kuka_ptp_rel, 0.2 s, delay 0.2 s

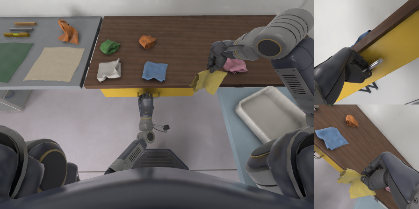R joints 61 72 -64 122 63 -93 37, 438 -207 972, 0 0 -100, 98 20 0, 0, tips 17 37 124, 21 50 125, 5 46 125, -12 47 122, -28 49 109. L joints 11 -13 -42 74 43 45 -46, 466 41 707, 84 1 -54, -54 0 -84, 0, tips 15 -41 125, 21 -53 126, 4 -50 125, -12 -51 122, -27 -59 109. Torso joints 503. Base. Head 0 63. Camera 95 -1 1344, 45 0 -89, 0 -100 0

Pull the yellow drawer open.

R: PTP_REL {A1 0.04, A2 -0.02, A3 0.00, A4 0.06, A5 0.00, A6 -0.01, A7 0.01}
R: GRIP(0.5)
L: PTP_REL {A1 -0.01, A2 -0.02, A3 0.00, A4 0.05, A5 0.00, A6 -0.01, A7 -0.03}
L: SET_thumb({thumb_x 0.9, thumb_y -1.8, thumb_z -1.6})
L: SET_ring({ring_x 0.7, ring_y 2.5, ring_z -1.3})
